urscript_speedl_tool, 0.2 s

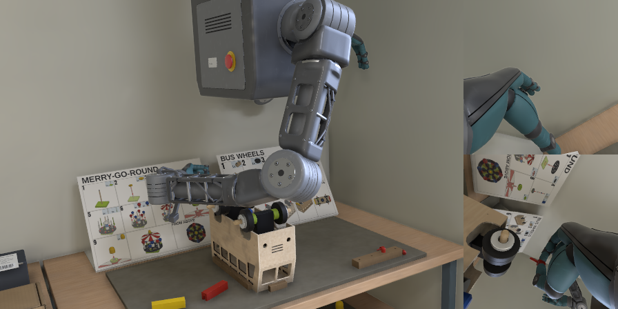R -56 321 1295, 91 12 40, -39 -8 92, 0, tips 17 36 105, 19 55 108, 7 45 63, -10 43 56. L 405 38 1624, 0 100 0, -89 0 -45, 96, tips 15 12 123, 21 -106 124, 4 -106 125, -13 -107 122. Base. Camera 589, -1 19 98, 100 6 0

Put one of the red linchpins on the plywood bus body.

speedl(in_tool([0.130, 0.022, -0.047, -0.21, -0.19, -0.22]), a=5) # right
rq_move(255) # right
set_thumb([0.000, 0.000, 0.000]) # right
set_index([0.000, 0.000, 0.000]) # right
set_middle([0.000, 0.000, 0.000]) # right
set_ring([0.000, 0.000, 0.000]) # right
speedl(in_tool([0.000, 0.000, 0.000, 0.00, 0.00, 0.00]), a=5) # left
rq_move(0) # left
set_thumb([0.000, 0.000, 0.000]) # left
set_index([0.000, 0.000, 0.000]) # left
set_middle([0.000, 0.000, 0.000]) # left
set_ring([0.000, 0.000, 0.000]) # left
set_base([0.000, 0.000, 0.00])
